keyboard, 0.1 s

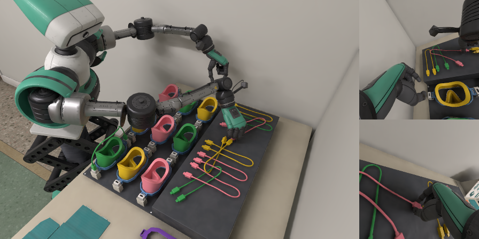R 228 725 694, 1 100 0, 50 0 -87, 3, tips 15 34 124, 15 61 126, 7 44 74, -10 40 66, -21 39 59. L 174 623 954, -4 99 -17, -98 -1 19, 16, tips 16 -25 124, 15 -69 126, 6 -43 74, -10 -41 66, -21 -39 60. Base. Camera 740, 0 67 74, 100 0 0

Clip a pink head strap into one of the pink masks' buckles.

R> r2 x3
